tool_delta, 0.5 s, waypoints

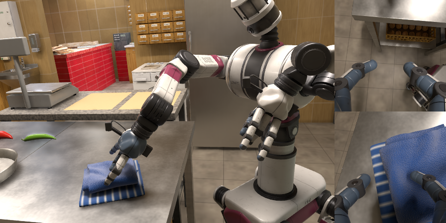R -197 411 687, -64 76 -8, -5 6 100, 60, tips 0 -40 145, 23 102 129, 0 38 147, -23 103 129. L 179 296 630, -56 82 12, 20 0 98, 39, tips 0 29 145, 23 -103 129, 0 -28 147, -23 -102 129. Camera 446, -3 32 95, 100 8 0

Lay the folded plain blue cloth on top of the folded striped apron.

R548523440497496498501t500500500i500499501m500501500r500500500 L500500500500500500499t500500500i500501500m500500500r500500500
